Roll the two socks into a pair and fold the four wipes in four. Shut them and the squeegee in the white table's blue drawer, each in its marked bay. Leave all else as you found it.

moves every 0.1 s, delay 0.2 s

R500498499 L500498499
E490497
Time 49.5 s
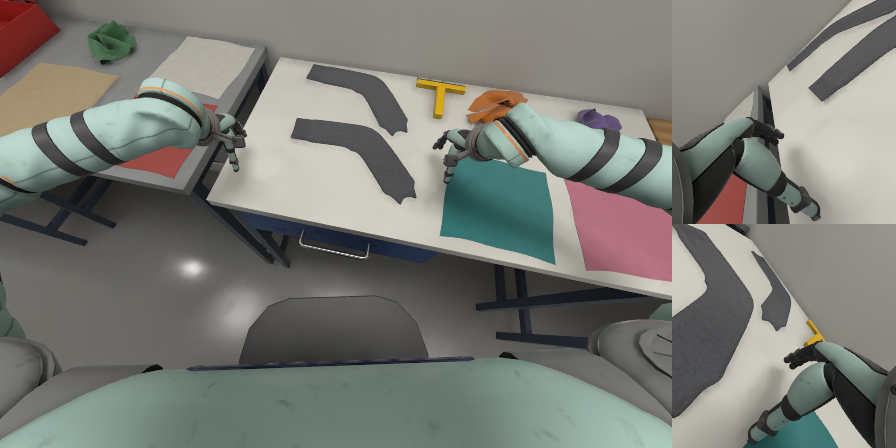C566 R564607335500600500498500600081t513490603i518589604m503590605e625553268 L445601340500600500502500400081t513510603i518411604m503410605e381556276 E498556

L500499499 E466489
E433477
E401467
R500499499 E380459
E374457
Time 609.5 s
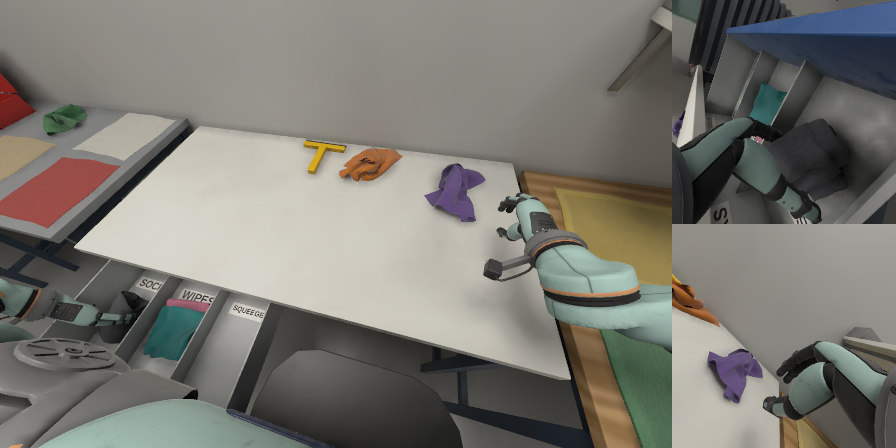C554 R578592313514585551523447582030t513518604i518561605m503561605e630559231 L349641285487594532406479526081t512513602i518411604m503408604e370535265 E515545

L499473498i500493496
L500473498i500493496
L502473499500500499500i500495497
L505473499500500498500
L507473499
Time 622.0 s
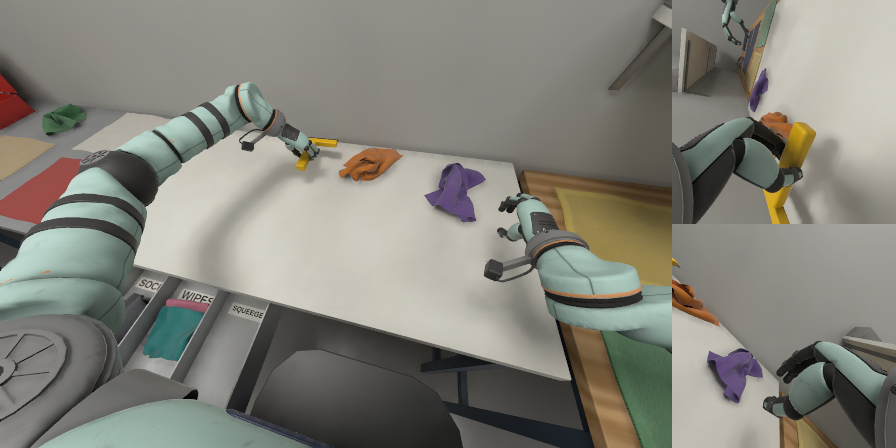C555 R578592312514585551523447582030t513518604i518561605m503561605e629559230 L473604383508592538404496529020t514475604i516443605m504443605e412558312 E515545

L487498490
L478498483
L471498477500499500500
L467498473
L467498472
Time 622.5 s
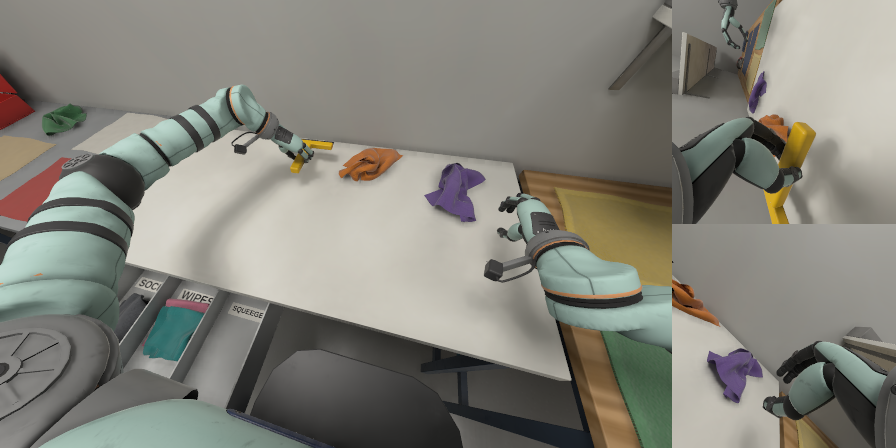C555 R577592312514585551523447582030t513518604i518561605m503561605e629559230 L468604379508592539404496529020t513475604i516443605m504443605e406557309 E515545

L468499471
L468499470t502471487i501521492
L469498470500499500500
L470498470
L470499469
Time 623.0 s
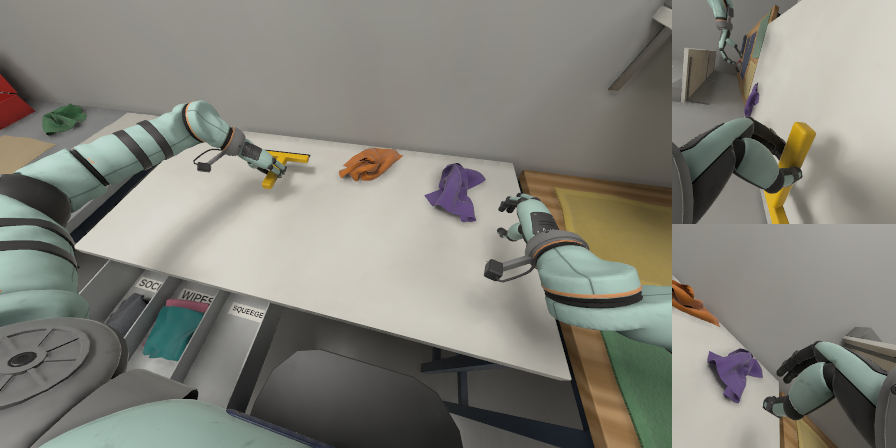C555 R578592312514585551523447582030t513518604i518561605m503561605e629559230 L450604365508592539404496528020t513475604i516443605m504443605e387553295 E515545

L471499469499500500500
L472499468
L473498468
L474498467
L474499466
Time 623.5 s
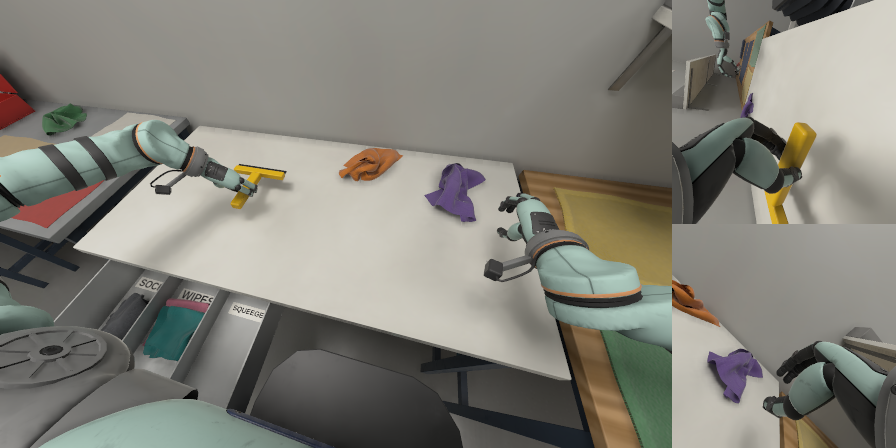C555 R578592312514585551523447582030t513518604i518561605m503561605e629559230 L434604348507592539404496527020t513475604i517443605m504443605e376542279 E515545

L473499466
L472499466
L473499465
L474499464
L475499464
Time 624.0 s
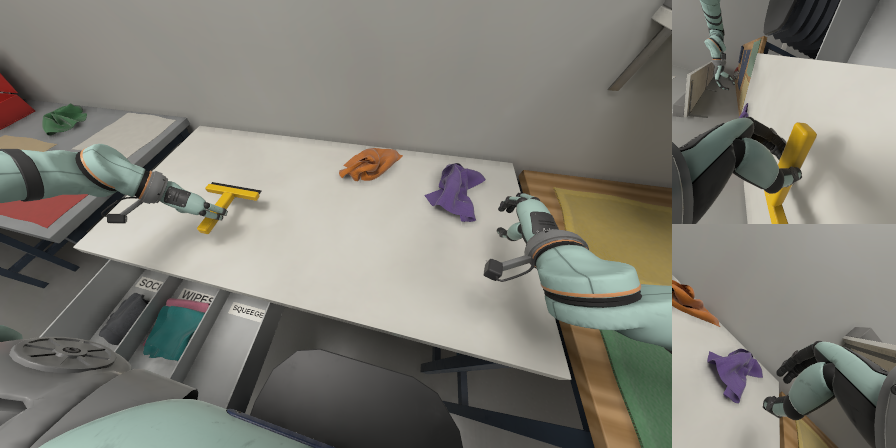C554 R578592313514585551523447582030t513518604i518561605m503561605e629559230 L419604331507592539404496527020t513475604i517443605m504443605e376520266 E515545

L477500463
L479500462
L482500462
L485500460
L487501458
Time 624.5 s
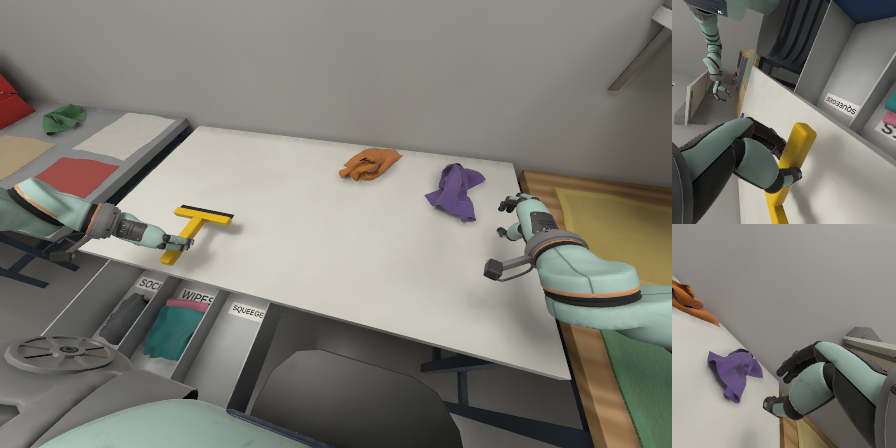C554 R578592313514585551523447582030t513518604i518561605m503561605e629559230 L405605311507592539404496527020t513475604i517443605m504443605e381506257 E515545

L488502454e504491483
L489503449
L490504448
L491505451
L495507460
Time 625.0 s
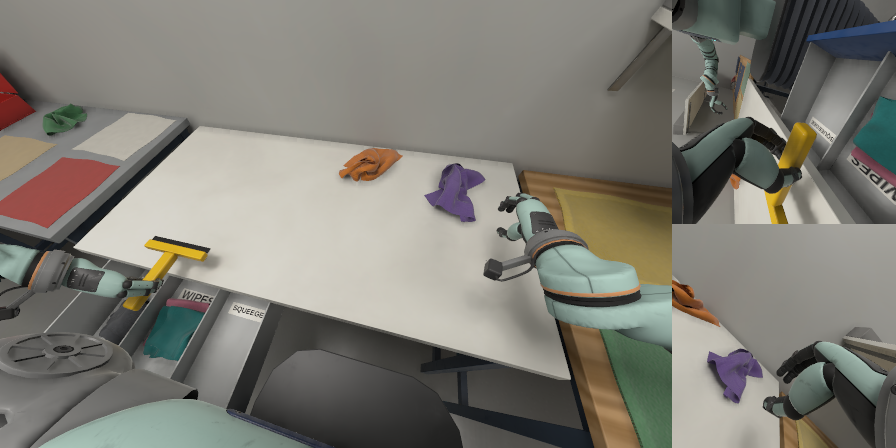C554 R578592313514585551523447582030t513518604i518561605m503561605e629559231 L398607287507592539404496526020t513475604i517443605m504443605e384500248 E515545

L499510473
L505517484
L511527490
L514530494
L512526496
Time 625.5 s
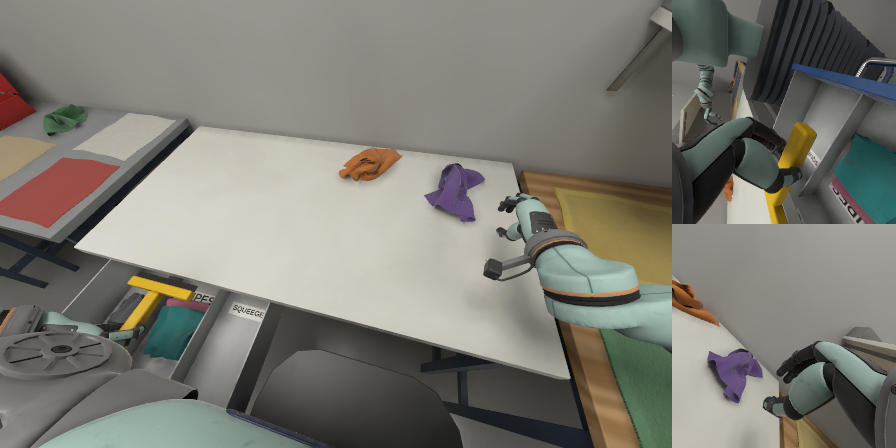C554 R578592313514585551523447582030t513518604i518561605m503561605e629559231 L396613269507592539404496527020t513475604i517443605m504443605e383501246 E515545

L508516497
L504506497
L502500498t501474489i500519493m500509496
Lt500481493i501515495m500506497
hold
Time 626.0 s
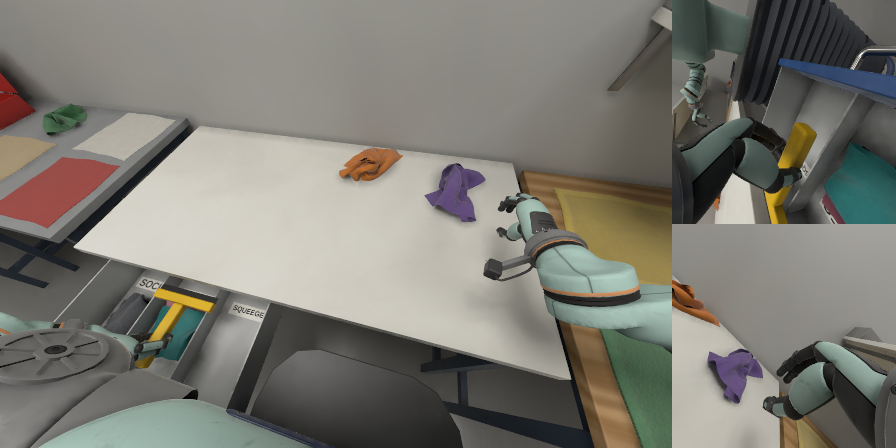C554 R578592313514585551523447582030t513518604i518561605m503561605e630559231 L401625267507592538404496527020t513475604i517443605m504443605e377510250 E515545

L504498498
L512499496t503480493i499513496
L520501494
L526502492
L529503492t504478492i499514495m500508497
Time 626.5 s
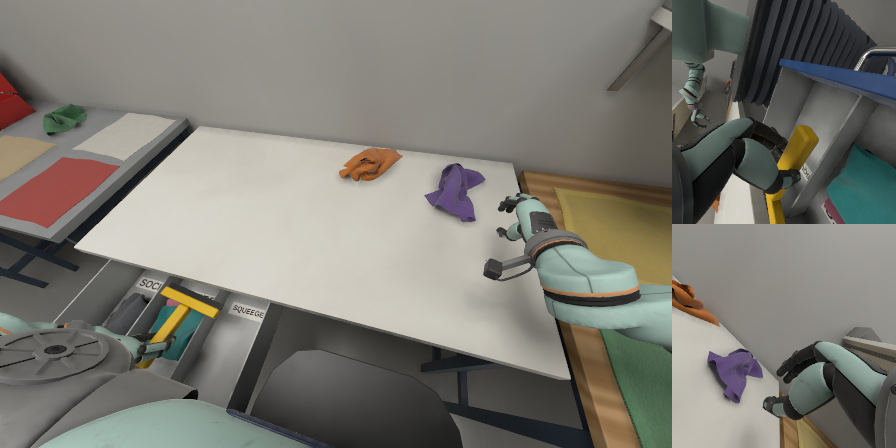C554 R578592313514585551523447582030t513518604i518561605m503561605e629559231 L403625267507592538404496527021t511476604i519444605m504442604e377510250 E515545

L528505492t504475490i499517494m500509497
L525506493t505472488i499519493m500510496
L522507494t505471487
L520508495
L516509496i499520493
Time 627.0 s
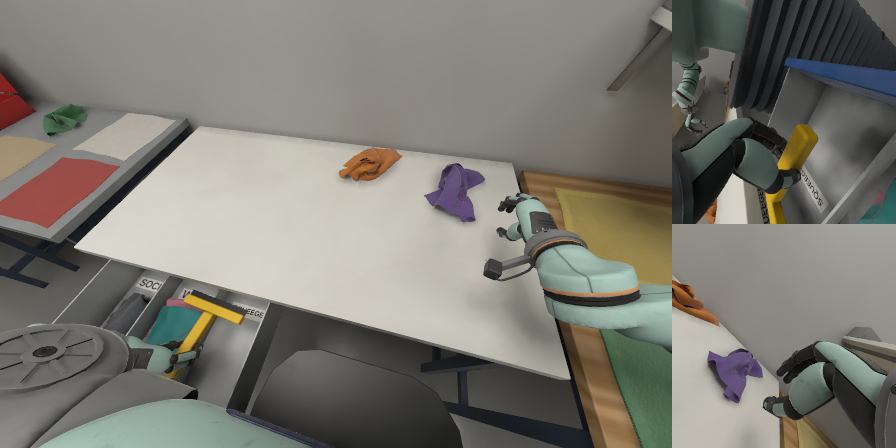C554 R578592313514585551523447582030t513518604i518561605m503561605e629559231 L418628263507592539404496527020t511476604i518444605m504442604e374515250 E515545

L513510497500500499500e495518514
L509510498e497517519
L505511501e499516521
L503512505500500501500e500516525
L503514509t505478492i500516495m500508498e502518527
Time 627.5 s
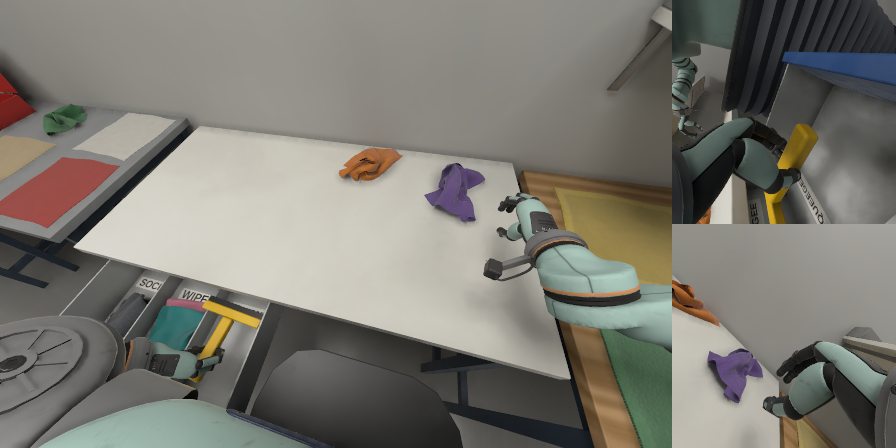C554 R578592313514585551523447582030t513518604i518561605m503561605e629559231 L426633262508592538404497527020t511475604i518443605m504442604e371525256 E515545

L504516513t505477491i500516494e503519527
L504518513t505474489i499518493m500509497e504521525
L503518510t504471487i498520492m500510496e504521521
L502515505e503518514
L501511502e502514508
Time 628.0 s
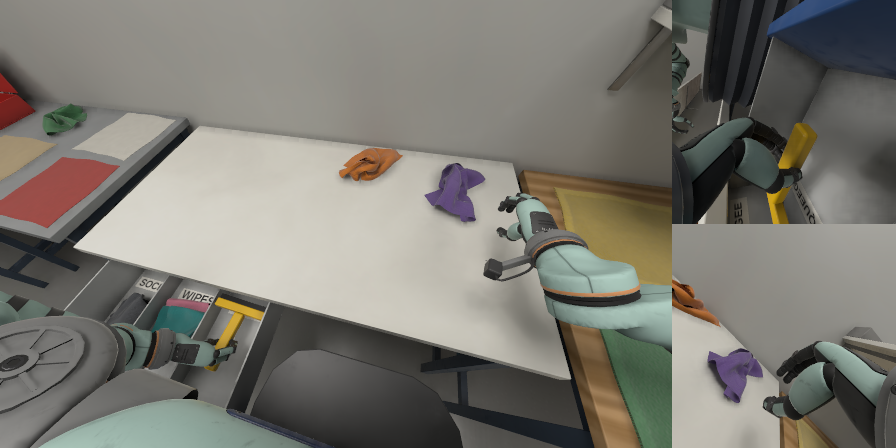C554 R578592313514585551523447582030t513518604i518561605m503561605e629559231 L428643267507592538404496527020t513476604i518443605m504442605e372535270 E515545

L500507501t504474489i501519493m500508497
Lt503480493i501515495m500506498
hold
Li499514496
Lt502479493
